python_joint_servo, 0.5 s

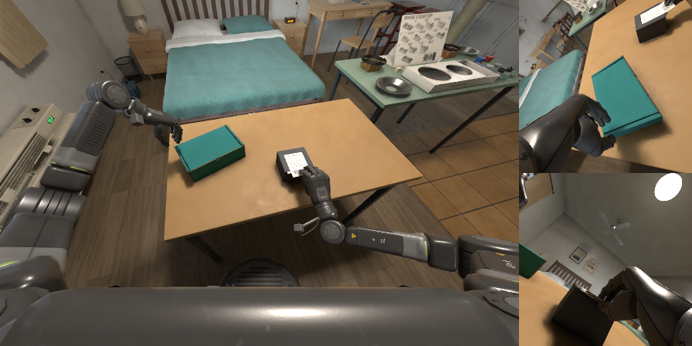R joints 30 52 -86 111 -78 -65 123, 439 -161 880, 86 19 -47, 45 11 89, 0, tips 15 43 124, 21 54 125, 4 54 125, -13 52 123, -27 51 109. L joints 50 44 -29 79 70 -85 -30, 537 326 948, -10 10 -99, -69 71 14, 23, tips 15 -28 125, 21 -66 125, 4 -66 126, -13 -66 122, -27 -69 109. Torso joints 329. Base. Head 0 54. Camera 73 1 1410, 57 0 -82, 0 -100 0
right.servo_j([0.526, 0.914, -1.495, 1.929, -1.363, -1.137, 2.148])
right.gripper.move(0.000)
right.move_thumb(0.015, 0.043, 0.124)
right.move_index(0.021, 0.054, 0.125)
right.move_middle(0.004, 0.054, 0.125)
right.move_ring(-0.013, 0.052, 0.123)
right.move_little(-0.027, 0.051, 0.109)
left.servo_j([0.876, 0.765, -0.514, 1.385, 1.217, -1.488, -0.531])
left.gripper.move(0.023)
left.move_thumb(0.015, -0.028, 0.125)
left.move_index(0.021, -0.066, 0.125)
left.move_middle(0.004, -0.066, 0.126)
left.move_ring(-0.013, -0.066, 0.122)
left.move_little(-0.027, -0.069, 0.109)
torso.move(0.329)
base.move(0.000, 0.000, 0.000)
head.move(-0.001, 0.943)

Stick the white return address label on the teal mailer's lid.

right.servo_j([0.495, 0.961, -1.499, 2.006, -1.372, -1.160, 2.123])
right.move_thumb(0.021, 0.082, 0.099)
right.move_index(0.019, 0.030, 0.112)
right.move_middle(0.005, 0.041, 0.118)
right.move_ring(-0.012, 0.043, 0.119)
left.servo_j([0.863, 0.770, -0.511, 1.399, 1.217, -1.482, -0.527])
left.move_thumb(0.015, -0.027, 0.125)
left.move_little(-0.027, -0.068, 0.109)
